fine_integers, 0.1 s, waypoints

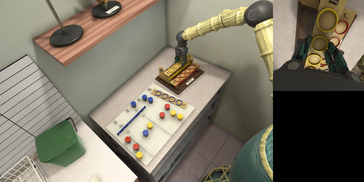R 816 -471 144, 0 2 -100, -99 14 0, 53. Base. Camera 274 438 1123, 51 -38 -77, -74 -65 -16
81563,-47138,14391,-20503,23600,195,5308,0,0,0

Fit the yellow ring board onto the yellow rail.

81502,-47184,13828,-20502,23596,203,4397,7,0,0
